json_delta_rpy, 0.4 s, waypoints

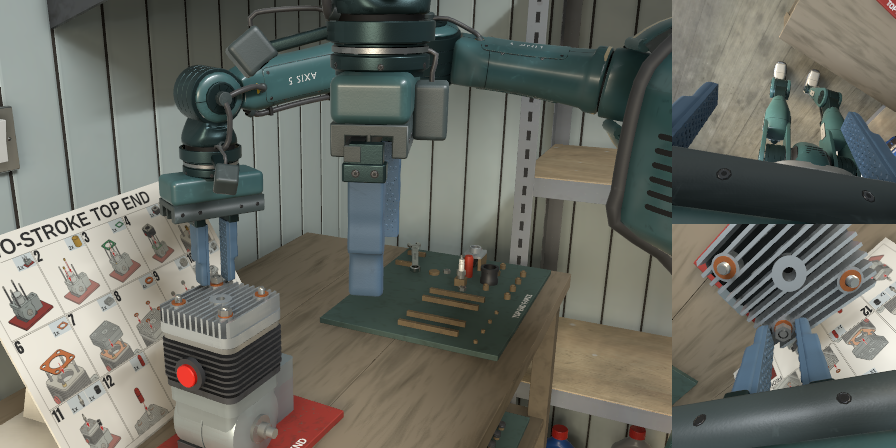R 580 -105 219, 2 0 -100, 73 68 1, 21. L 357 178 359, 0 0 -100, 0 -100 0, 110. Base. Camera 307 642 516, 16 -94 -29, -99 -17 0

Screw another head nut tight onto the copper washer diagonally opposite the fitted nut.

{"right": {"position": {"x": -0.6, "y": 0.4, "z": -0.4}, "rotation": {"roll": 0.0, "pitch": 0.2, "yaw": 42.3}, "grip": 0.00}, "left": {"position": {"x": -0.7, "y": 0.4, "z": 1.1}}, "base": {"forward": -0.1, "left": -0.1, "turn_left": 0.0}}
